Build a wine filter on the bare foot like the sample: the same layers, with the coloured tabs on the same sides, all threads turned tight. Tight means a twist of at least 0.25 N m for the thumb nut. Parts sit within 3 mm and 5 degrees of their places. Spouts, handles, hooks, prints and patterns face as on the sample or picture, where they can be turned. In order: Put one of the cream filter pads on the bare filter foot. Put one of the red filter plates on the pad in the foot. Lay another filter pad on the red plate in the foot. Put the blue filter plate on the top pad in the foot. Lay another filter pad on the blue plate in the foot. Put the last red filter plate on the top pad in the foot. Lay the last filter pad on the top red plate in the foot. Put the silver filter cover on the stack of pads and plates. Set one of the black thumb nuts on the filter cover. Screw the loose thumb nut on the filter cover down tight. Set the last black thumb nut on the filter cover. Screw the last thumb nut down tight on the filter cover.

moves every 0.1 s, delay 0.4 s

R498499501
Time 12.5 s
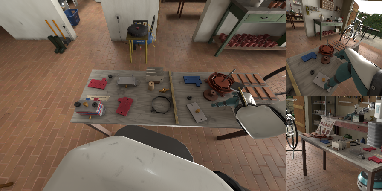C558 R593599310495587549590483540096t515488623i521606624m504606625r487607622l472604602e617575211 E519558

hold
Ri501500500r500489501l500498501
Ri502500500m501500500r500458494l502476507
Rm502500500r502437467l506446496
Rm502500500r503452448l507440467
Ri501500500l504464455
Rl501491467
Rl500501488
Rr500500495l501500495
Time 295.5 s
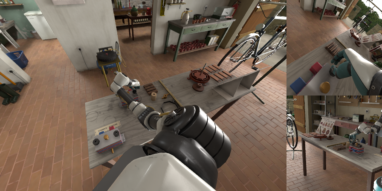C549 R478646403498600509580497560010t516544619i524568625m507570625r490540566l479539559e503615318 E450549

R490515495496457500500t500465502
R489516492496442500500t500466501
R488517490495436498500t497463501
R490517487496434497500t494460501
R495505492499435498500t497500500
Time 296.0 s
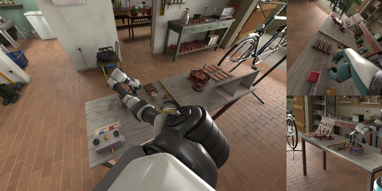C549 R480645403500600509596497528033t516526622i524574626m507574626r490540566l479539559e496609323 E450549

R499500493499434499500t499520501
R502499494499434499500t500524501
R502499495500435499500t501515499
R502499496500437500500t501508499
R500499497500442501500
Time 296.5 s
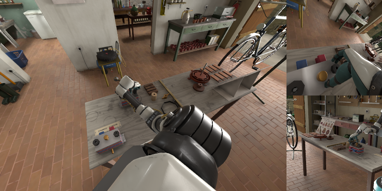C549 R478651399497600500531500595065t515494624i524574626m507574626r490540566l479539559e519620312 E450549

R499499498500447501500
R499499499500451501500
R499500499499452501500
R500500499499452501500i500500499
R499500499499452501500
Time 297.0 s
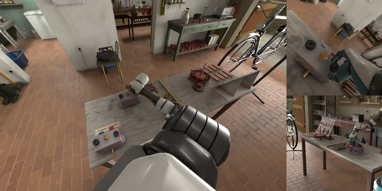C549 R478651397500600498443502582040t515519625i524574626m507574625r490540566l479539559e546611320 E450549

R499499500500450501500m500501500
R498499499500450501500t499505500i500496500m500496500
R497499496500456501500i501497501
R498498496500464500500t499500500i501498501m500496501
R498498496500469500500i500496501m501497501
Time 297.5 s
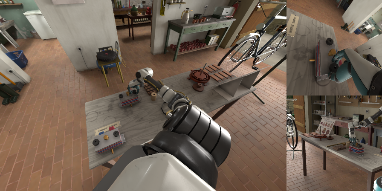C549 R478651397501600499400501509039t516519624i524574625m506573625r490540566l479539559e543602330 E450549

R499499495500470500500t499499500i500495500m501497501
R499499493500475499500i500494500m501497501
R500500492500485498500t500505499i500496499m501501500
Rt501517496i499492497m501498498r500500498l500500499
Rt503530491i498486495m500494495r500500497l500500497
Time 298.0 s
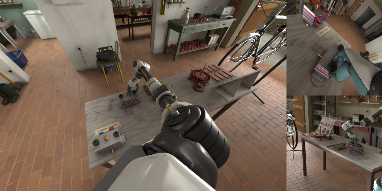C549 R478651398499600499415499447030t515521625i524569626m505563624r490540566l479539559e521595338 E450549

Rt504537486i497482493m500490493r500500497l501500497
R501500494501501498500t505536487r500500497
R501500494501510497500t506536486i498480493m500488493r500500497l501501498
R501500494501520497500r500500497l500501498
R502500494500527497500r500500497l500500498
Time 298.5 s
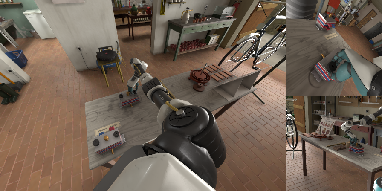C549 R478650397498600498429497430024t514522624i524566625m505557624r490540565l478539559e510587342 E450549

R502500494500529498500t509536487m499488494r500501497l500500498
R502500495500534498500t513536487i496483494m499486493l500501498
R501500495500542498500
R501499495500547498500t520536487m499485492r500501498l500501498
R501499495500540499500t524535487m499483492
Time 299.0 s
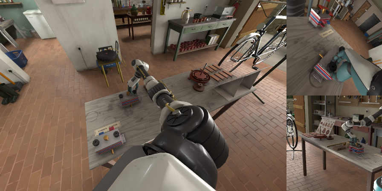C549 R478651397499600499417498445021t509524623i525563625m506558624r490540560l479540554e520595339 E450549

R501499496500529500500t528536486i497487495m499482490r499501499
R500498498500500500500t532535486m498480489r499502499
Rm495479488
hold
Ri495487495m501482492
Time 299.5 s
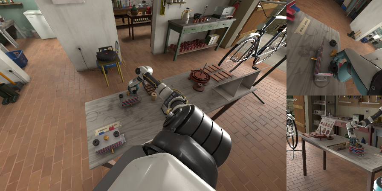C549 R478651397500600499400500502017t497528621i524559624m507560624r490541556l478541551e542602331 E450549

hold
Rt528534487i496486494
Rt516517498i498493498m502491496
R500497498t500499500i501500500m502501500
Rt501498500i501502500m501503500
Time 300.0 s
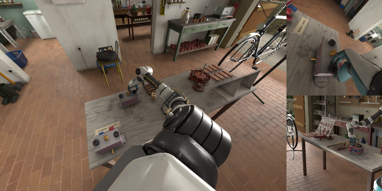C549 R478651397499600498400499500017t498528622i525559624m504560624r490543556l478542551e541601331 E450549

R501496498t502496500i501505500m500504500
R501495499t508490501i500513500m500512500r500498502l500499502
R500494499t513486502i499517500m501518500r500499504l500499503
R500493499t515490502m502512500r500497504l501497504
R499491498t510497502i499511501m502505501r500499506l501499505
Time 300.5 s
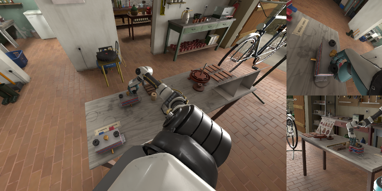C549 R478651397500600498400500500020t496526621i525560625m504562624r490543556l478542551e541602331 E450549

R498488498t505502501i499508501r500500504
R498486498i500507501r500500504l500500503
R498488498t501502500r500500502
Rt501501500i500501500r500500502l500500502
hold
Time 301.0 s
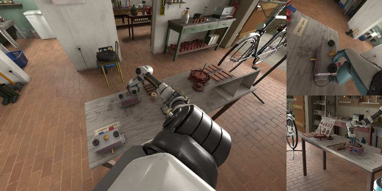C549 R478649397500600499400500502050t512512624i524576625m506578625r490540561l479539556e542601331 E450549

Rt501500500i500499500
Ri501498500
R500497499501500500500t500492500i501505500m500508500
R500492498503501500500t500489500i500509500m500511500
R501488498507502501500
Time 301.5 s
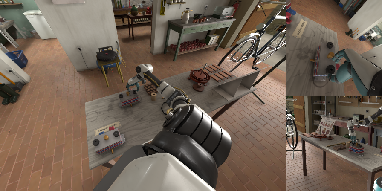C549 R478645397500600499400500502049t515515624i523581626m506578625r490541566l478539560e543600332 E450549

R503486495514506502500i500506500
R505487493521510502500
R506488490524514503500i500500499
R506490490523515503500i500499500
R505491490521517504500
R505493492519519504500
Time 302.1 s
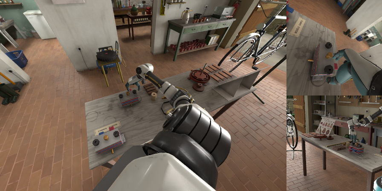C549 R478643397499600504400499503068t515505624i524589626m506589625r490541566l478539560e550598331 E450549

R504494493518521505500
R506495494516525506500
R506495495515528508500
R507495496514530509500
R507496498513531510500
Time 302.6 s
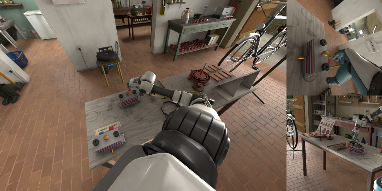C549 R481638395501591541405488528070t515504624i524589626m506589625r490541566l478539560e567595322 E450549

R509497499512531511500
R510497500511530514500
R515496500509524518500
R519494500507516523500
R521494500501504522500
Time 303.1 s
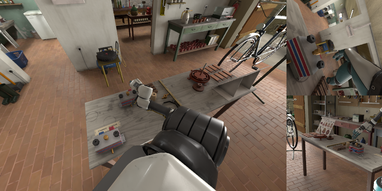C549 R484635394512580559427467560070t515504624i524589626m506589625r490541566l478539560e560614304 E450549

R519495500495494519500
R513496500492490514500
R508497499492492511500
R503497499494495507500
hold
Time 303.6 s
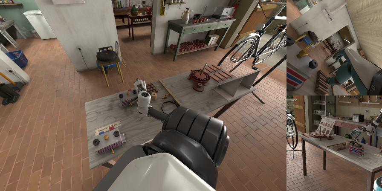C549 R492633394509576564464443573070t515504624i524589626m506589625r490541566l478539560e563616299 E450549

hold
hold
hold
hold
hold
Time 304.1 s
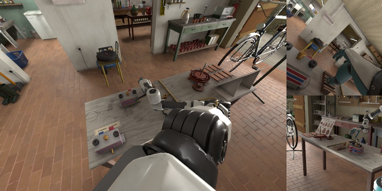C549 R495633393489582556464444575070t515504624i524589626m506589625r490541566l478539560e580591313 E450549

R498500501
R497500501
hold
hold
hold
hold
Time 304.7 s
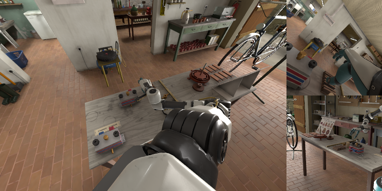C549 R495633394489582556464444575070t515504624i524589626m506589625r490541566l478539560e580591313 E450549

hold
hold
hold
hold
hold
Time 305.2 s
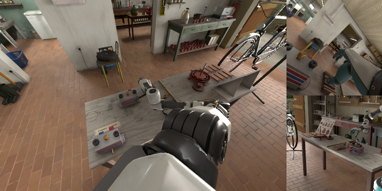C549 R495633394489582556464444575070t515504624i524589626m506589625r490541566l478539560e579592312 E450549

hold
hold
hold
hold
hold
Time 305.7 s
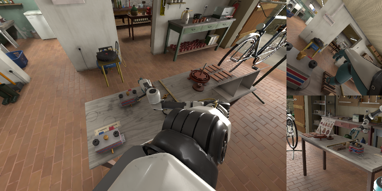C549 R495633394489582556464444575070t515504624i524589626m506589625r490541566l478539560e579592312 E450549

done
